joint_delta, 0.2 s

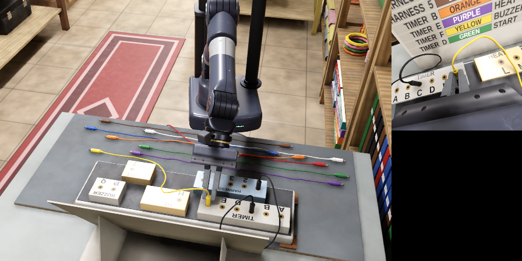R joints 3 40 62 -13 35 18, 747 -60 212, 68 -16 -72, -22 -97 1, 10. Torso joints 296. Base. Camera 1468 -109 1022, -77 2 -64, 2 100 1

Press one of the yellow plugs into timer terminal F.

R500498502501498500490 B500500500
